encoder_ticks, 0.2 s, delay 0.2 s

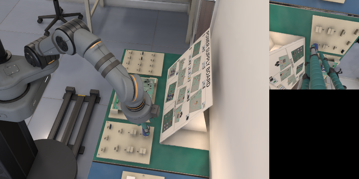R joints -43 75 43 73 -2 78 -23, 599 -47 879, 15 28 -95, -62 -72 -32, 42. Torso joints 668. Base. Camera 656 -700 1775, -10 67 -73, 99 15 0
1557,2904,2540,2879,2030,2939,1789,42,668,0,0,2048

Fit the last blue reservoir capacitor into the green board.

1555,2830,2534,2857,1909,2936,1772,42,668,0,0,2048
